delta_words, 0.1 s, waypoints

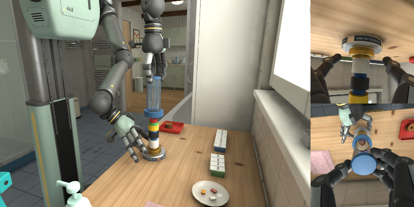R -6 82 661, 1 100 0, 37 0 93, 45, tips 0 -29 144, 23 24 145, 0 34 147, -23 24 145. L -35 338 665, 74 67 -5, 7 0 100, 83, tips 0 51 145, 23 -103 129, 0 -50 146, -23 -102 129. Base. Camera 385, 0 25 97, 100 0 0

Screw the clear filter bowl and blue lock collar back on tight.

R left 1 up 1 near 1 tipaway 0 close 15t500529489i500487496m500474493r500486496 L right 1 close 1t500501500i500500500m500500500r500500500 B500499500
